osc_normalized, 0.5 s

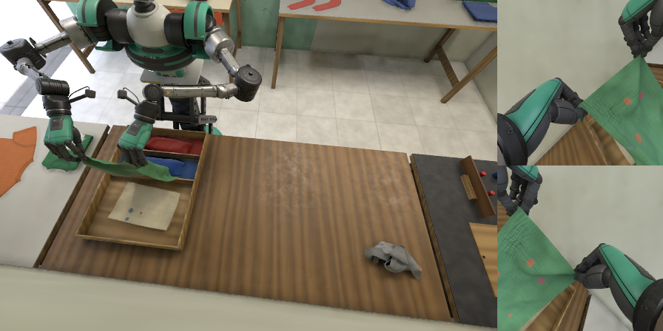R 583 -94 333, 32 11 -94, 90 29 34, 0, tips 15 44 124, 21 52 126, 2 47 124, -12 47 122, -27 49 109. L 580 91 341, 34 -8 -94, -90 28 -35, 0, tips 17 -40 125, 21 -49 125, 5 -46 125, -12 -47 122, -27 -48 110. Base. Camera 892 485 962, -48 -5 -88, -11 99 1

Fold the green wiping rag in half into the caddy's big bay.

[0.313, -0.004, -0.204, -0.008, 0.032, 0.091, 1.00, 0.000, 0.000, 0.000, 0.000, 0.000, 0.000, 0.000, 0.000, 0.000, 0.000, 0.000, 0.000, 0.000, 0.000, 0.000, 0.317, 0.000, -0.202, -0.028, 0.047, -0.138, 1.00, 0.000, 0.000, 0.000, 0.000, 0.000, 0.000, 0.000, 0.000, 0.000, 0.000, 0.000, 0.000, 0.000, 0.000, 0.000, 0.000, 0.000, 0.000]
